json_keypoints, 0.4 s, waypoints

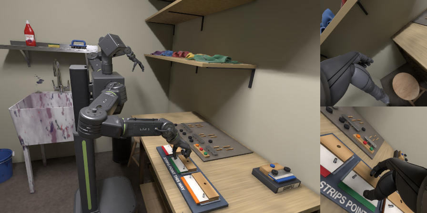R 322 -489 72, 2 0 -100, 100 -6 2, 42, tips 13 12 104, 20 66 105, 5 67 106, -8 34 55, -18 33 50. L 377 448 373, 0 0 -100, -100 0 0, 81, tips 13 10 103, 18 -89 104, 3 -90 105, -11 -90 102, -24 -88 86. Base. Camera -81 -1096 559, 39 86 -31, 92 -40 6
{"right": {"points": [320.0, -488.6, 192.4, 291.3, -487.2, 71.8, 353.2, -491.0, 73.0], "thumb": [12.7, 11.8, 104.4], "index": [20.0, 66.2, 105.2], "middle": [5.3, 66.8, 105.6], "ring": [-8.2, 34.0, 54.7], "little": [-18.1, 32.8, 49.5]}, "left": {"points": [377.6, 448.2, 492.8, 327.2, 448.1, 372.8, 427.8, 448.0, 372.7], "thumb": [12.6, 10.4, 103.3], "index": [17.7, -89.1, 104.2], "middle": [3.4, -89.6, 105.2], "ring": [-10.5, -90.1, 102.1], "little": [-23.6, -87.9, 85.7]}, "base": [0.0, 0.0, 0.000]}

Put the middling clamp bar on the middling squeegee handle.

{"right": {"points": [442.0, -390.6, 221.8, 415.9, -389.4, 101.3, 472.5, -392.8, 102.3], "thumb": [12.8, 13.9, 104.5], "index": [20.0, 64.2, 105.2], "middle": [5.3, 64.5, 105.6], "ring": [-8.2, 34.1, 55.1], "little": [-17.9, 32.7, 49.9]}, "left": {"points": [378.2, 448.4, 492.5, 327.7, 448.2, 372.6, 428.3, 448.2, 372.4]}, "base": [-0.1, 0.0, 0.000]}
